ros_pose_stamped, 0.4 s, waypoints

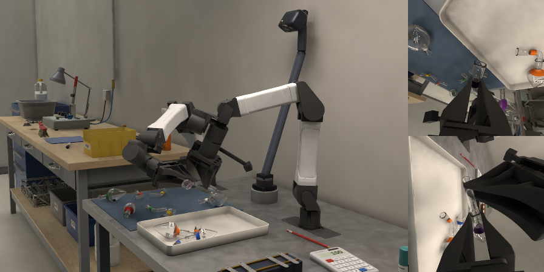R 367 103 986, -38 88 -30, -18 24 95, 18. L 318 110 975, 20 -40 -90, 78 61 -10, 13. Camera 1057 1299 1331, -51 -85 -14, -85 52 1
right_pose: {position: {x: 0.3672, y: 0.1026, z: 0.9856}, orientation: {x: 0.190, y: -0.782, z: -0.585, w: 0.098}}
right_gripper: {position: 0.0184}
left_pose: {position: {x: 0.3178, y: 0.1097, z: 0.9747}, orientation: {x: 0.416, y: 0.880, z: -0.141, w: 0.179}}
left_gripper: {position: 0.0132}

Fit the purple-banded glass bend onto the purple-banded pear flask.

right_pose: {position: {x: 0.3648, y: 0.1012, z: 0.9857}, orientation: {x: 0.188, y: -0.783, z: -0.584, w: 0.105}}
right_gripper: {position: 0.0145}
left_pose: {position: {x: 0.3220, y: 0.1123, z: 0.9753}, orientation: {x: 0.420, y: 0.879, z: -0.137, w: 0.179}}
left_gripper: {position: 0.0088}
